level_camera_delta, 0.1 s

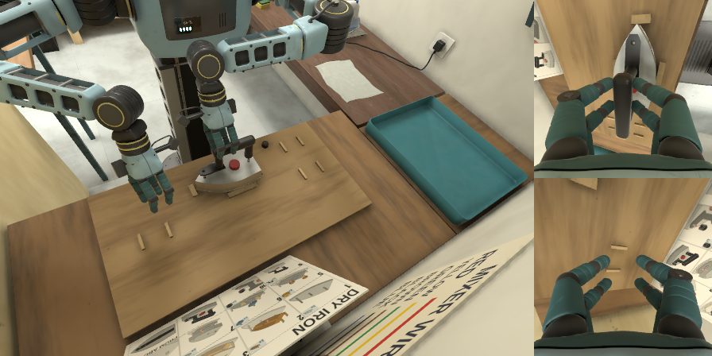R -189 572 295, 17 92 -35, 67 -37 -64, 33, tips 19 -24 131, 19 25 131, -19 25 131, -19 -25 131. L -45 543 437, 17 96 -23, -46 28 84, 21, tips 19 18 130, 19 -19 130, -19 -19 130, -19 18 131. Base. Camera 1507, 11 83 54, 99 -13 0

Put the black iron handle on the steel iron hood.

R500500500500500500499t500500500i500500500m500500500r500500500 L500503500501499499486t500477488i500534481m500535480r500464478
